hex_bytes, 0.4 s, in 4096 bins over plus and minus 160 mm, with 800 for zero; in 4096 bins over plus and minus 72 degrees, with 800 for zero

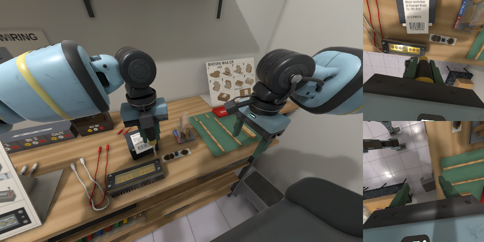R 195 282 244, 0 100 -1, -36 1 93, 75. L -95 280 263, 0 100 0, 96 0 29, 29. Base. Head -21 39. Camera 473, 0 63 78, 100 0 0

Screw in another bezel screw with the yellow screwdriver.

8008008008008008005277F4815801805801CD2FFF800800800800800
